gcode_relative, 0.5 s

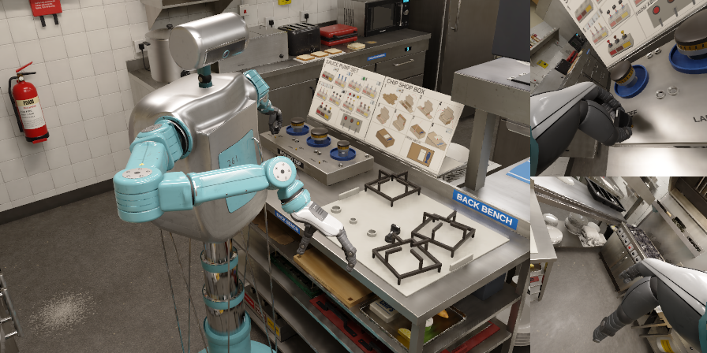R 491 -283 319, 0 0 -100, 100 0 0, 96, tips 15 -12 123, 21 106 124, 4 106 125. L -159 762 109, 0 1 -100, -3 -100 -1, 26, tips 15 -27 124, 22 -68 125, 4 -67 124. Base. Camera 817 -1127 1006, -43 77 -47, 89 46 -5

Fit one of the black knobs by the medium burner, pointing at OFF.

T2 G91 G1 X-0.4 Y-0.1 Z-4.3 A0.2 B-0.8 C2.0 S10.8
